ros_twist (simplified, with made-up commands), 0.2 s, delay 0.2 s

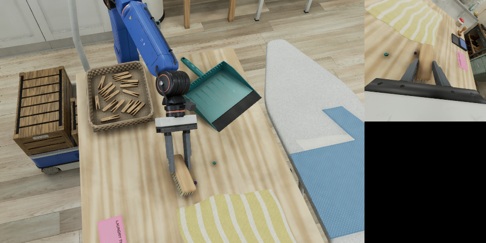R 384 -851 41, -10 -79 -60, -93 -13 34, 47. Camera 302 -1303 960, 11 56 -82, 97 -22 -1

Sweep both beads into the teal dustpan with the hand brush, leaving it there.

twist: {linear: {x: 0.079, y: 0.005, z: 0.010}, angular: {x: -0.03, y: -0.01, z: -0.12}}
gripper: {position: 0.035}
